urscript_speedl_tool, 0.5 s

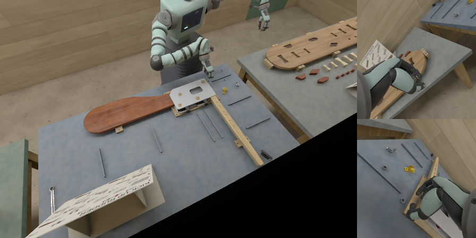R 176 798 809, 0 100 -1, 40 0 -91, 15, tips 13 18 90, 15 55 91, 5 36 62. L 573 695 1165, 0 100 0, -46 0 89, 12, tips 13 -27 104, 18 -52 105, 3 -52 105. Base. Camera 845, -2 85 52, 100 3 0

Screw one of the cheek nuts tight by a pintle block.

speedl(in_tool([0.003, 0.001, 0.013, 0.00, 0.00, 0.03]), a=5) # right
rq_move(218) # right
set_thumb([0.000, 0.007, -0.001]) # right
set_index([0.000, 0.002, 0.000]) # right
set_middle([0.000, -0.002, 0.001]) # right
speedl(in_tool([0.000, 0.000, 0.000, 0.00, 0.00, 0.00]), a=5) # left
rq_move(214) # left
set_thumb([0.000, 0.000, 0.000]) # left
set_index([0.000, 0.000, 0.000]) # left
set_middle([0.000, 0.000, 0.000]) # left
set_base([0.000, 0.000, 0.000])
